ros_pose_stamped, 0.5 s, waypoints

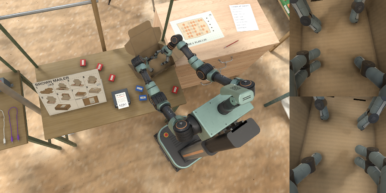R 640 -37 23, -1 56 -83, 98 15 8, 58, tips 0 -37 145, 12 38 146, -12 37 147. L 641 46 22, 1 -55 -84, -99 11 -9, 59, tips 0 38 145, 12 -38 146, -12 -38 146. Base. Camera 40 595 1601, 24 -22 -95, -54 -84 6
right_pose: {position: {x: 0.6400, y: -0.0374, z: 0.0225}, orientation: {x: -0.613, y: -0.735, z: -0.218, w: 0.192}}
right_gripper: {position: 0.0578}
right_thumb: {thumb_x: 0.0000, thumb_y: -0.0373, thumb_z: 0.1454}
right_index: {index_x: 0.0115, index_y: 0.0377, index_z: 0.1465}
right_middle: {middle_x: -0.0115, middle_y: 0.0374, middle_z: 0.1466}
left_pose: {position: {x: 0.6413, y: 0.0461, z: 0.0220}, orientation: {x: 0.630, y: -0.721, z: 0.221, w: 0.184}}
left_gripper: {position: 0.0587}
left_thumb: {thumb_x: 0.0000, thumb_y: 0.0379, thumb_z: 0.1446}
left_index: {index_x: 0.0115, index_y: -0.0379, index_z: 0.1465}
left_middle: {middle_x: -0.0115, middle_y: -0.0380, middle_z: 0.1462}
base: {forward: 0.0000, left: 0.0000, turn_left: 0.000}

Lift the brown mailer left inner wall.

right_pose: {position: {x: 0.6432, y: -0.0358, z: 0.0507}, orientation: {x: -0.620, y: -0.730, z: -0.223, w: 0.185}}
right_gripper: {position: 0.0310}
right_thumb: {thumb_x: 0.0000, thumb_y: -0.0236, thumb_z: 0.1456}
right_index: {index_x: 0.0115, index_y: 0.0244, index_z: 0.1466}
right_middle: {middle_x: -0.0115, middle_y: 0.0261, middle_z: 0.1471}
left_pose: {position: {x: 0.6446, y: 0.0468, z: 0.0056}, orientation: {x: 0.631, y: -0.722, z: 0.222, w: 0.178}}
left_gripper: {position: 0.0617}
left_thumb: {thumb_x: 0.0000, thumb_y: 0.0409, thumb_z: 0.1465}
left_index: {index_x: 0.0115, index_y: -0.0384, index_z: 0.1465}
left_middle: {middle_x: -0.0115, middle_y: -0.0384, middle_z: 0.1463}
base: {forward: 0.0001, left: 0.0000, turn_left: 0.000}
